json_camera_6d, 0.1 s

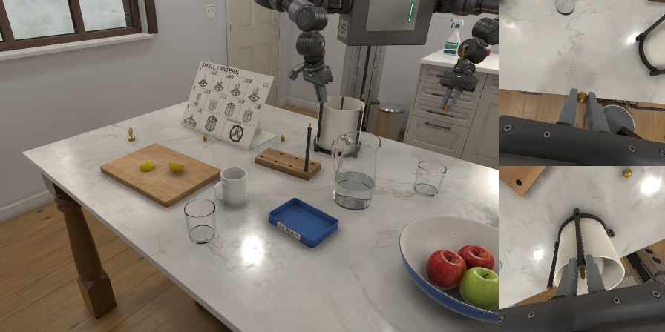R 265 -246 1286, 30 74 60, -47 -43 77, 14. L 724 -218 1293, -36 92 15, -67 -36 65, 16. Base. Camera 622, 0 -87 -48
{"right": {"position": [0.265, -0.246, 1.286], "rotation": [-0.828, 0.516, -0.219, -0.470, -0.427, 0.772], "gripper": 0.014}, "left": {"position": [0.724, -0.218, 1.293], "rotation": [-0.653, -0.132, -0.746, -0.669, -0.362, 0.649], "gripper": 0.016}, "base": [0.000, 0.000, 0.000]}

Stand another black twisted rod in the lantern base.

{"right": {"position": [0.263, -0.241, 1.289], "rotation": [-0.828, 0.516, -0.219, -0.470, -0.427, 0.772], "gripper": 0.000}, "left": {"position": [0.724, -0.218, 1.292], "rotation": [-0.653, -0.132, -0.746, -0.669, -0.362, 0.649], "gripper": 0.000}, "base": [0.000, 0.000, 0.000]}
